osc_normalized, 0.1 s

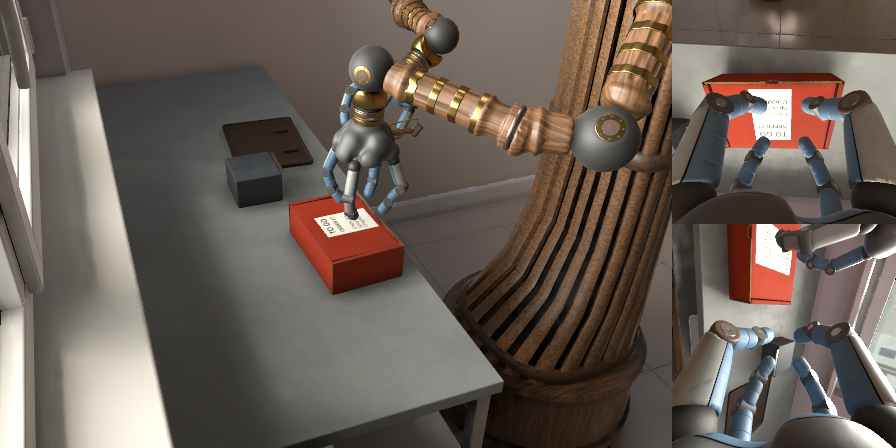R 569 -94 985, 79 16 -59, 55 -61 57, 47, tips 0 -33 179, 32 0 179, 0 33 179, -33 0 179. L 654 100 929, 3 -3 -100, -69 72 -5, 71, tips 0 46 179, 45 0 179, 0 -45 179, -45 0 178. Base. Camera 1188 1170 1675, -34 -76 -56, -91 41 0

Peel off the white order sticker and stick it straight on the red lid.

[0.000, 0.003, 0.000, 0.000, 0.000, 0.000, 0.22, 0.000, -0.038, 0.000, 0.034, 0.000, 0.000, 0.000, 0.035, 0.000, -0.035, 0.000, 0.000, -0.005, 0.128, 0.065, -0.039, 0.009, -0.017, -0.05, 0.000, 0.034, 0.000, 0.033, 0.000, 0.000, 0.000, -0.034, 0.000, -0.033, 0.000, 0.000, 0.000, 0.000, 0.000]
